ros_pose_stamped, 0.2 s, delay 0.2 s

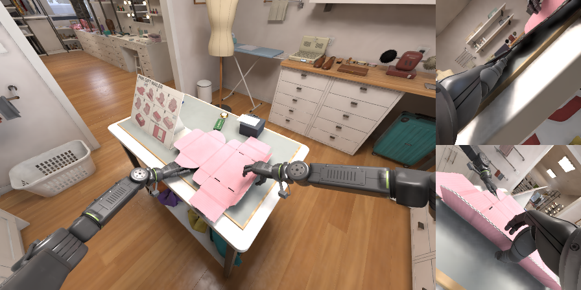R 523 -136 857, 19 28 -94, 53 77 34, 47, tips 13 7 104, 20 67 105, 5 66 105, -9 35 52, -18 33 47. L 595 172 775, 29 -37 -88, -55 69 -47, 25, tips 46 -87 62, 22 -121 81, 4 -129 85, -15 -121 82, -34 -104 70. Base. Head 0 43. Camera 137 0 1402, 73 0 -68, 0 -100 0
right_pose: {position: {x: 0.5231, y: -0.1364, z: 0.8567}, orientation: {x: 0.293, y: 0.940, z: 0.165, w: 0.051}}
right_gripper: {position: 0.0467}
right_thumb: {thumb_x: 0.0131, thumb_y: 0.0072, thumb_z: 0.1041}
right_index: {index_x: 0.0199, index_y: 0.0669, index_z: 0.1049}
right_middle: {middle_x: 0.0047, middle_y: 0.0662, middle_z: 0.1050}
right_ring: {ring_x: -0.0086, ring_y: 0.0351, ring_z: 0.0523}
right_little: {little_x: -0.0185, little_y: 0.0332, little_z: 0.0472}
left_pose: {position: {x: 0.5946, y: 0.1716, z: 0.7754}, orientation: {x: -0.319, y: 0.917, z: -0.228, w: 0.078}}
left_gripper: {position: 0.0255}
left_thumb: {thumb_x: 0.0463, thumb_y: -0.0871, thumb_z: 0.0625}
left_index: {index_x: 0.0223, index_y: -0.1211, index_z: 0.0808}
left_middle: {middle_x: 0.0037, middle_y: -0.1292, middle_z: 0.0853}
left_ring: {ring_x: -0.0148, ring_y: -0.1214, ring_z: 0.0817}
left_little: {little_x: -0.0336, little_y: -0.1043, little_z: 0.0705}
base: {forward: 0.0000, left: 0.0000, turn_left: 0.000}
head: {pan: 0.000, tilt: 0.743}

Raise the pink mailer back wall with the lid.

right_gripper: {position: 0.0444}
right_thumb: {thumb_x: 0.0131, thumb_y: 0.0112, thumb_z: 0.1041}
right_index: {index_x: 0.0197, index_y: 0.0676, index_z: 0.1046}
right_middle: {middle_x: 0.0047, middle_y: 0.0677, middle_z: 0.1049}
right_ring: {ring_x: -0.0086, ring_y: 0.0345, ring_z: 0.0540}
right_little: {little_x: -0.0175, little_y: 0.0332, little_z: 0.0482}
left_pose: {position: {x: 0.5947, y: 0.1718, z: 0.7754}, orientation: {x: -0.319, y: 0.916, z: -0.228, w: 0.078}}
left_gripper: {position: 0.0248}
left_index: {index_x: 0.0223, index_y: -0.1201, index_z: 0.0818}
left_middle: {middle_x: 0.0037, middle_y: -0.1283, middle_z: 0.0853}
left_ring: {ring_x: -0.0151, ring_y: -0.1221, ring_z: 0.0809}
left_little: {little_x: -0.0340, little_y: -0.1041, little_z: 0.0711}
base: {forward: 0.0001, left: 0.0000, turn_left: 0.000}
